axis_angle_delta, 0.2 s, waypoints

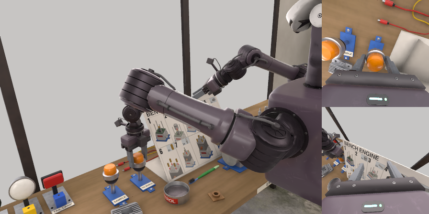R 567 -53 289, 68 45 -58, 55 -83 0, 69. L 570 257 97, 0 0 -100, 17 -99 0, 58. Base. Camera -197 699 618, 76 -56 -33, -61 -79 -6

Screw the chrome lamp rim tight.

right position: 0.0 0.0 0.0
left position: -0.2 0.0 0.1; rotation: 0.00 0.00 -1.00 19.9; gripper: 4.8
base: 0.0 0.0 0.0
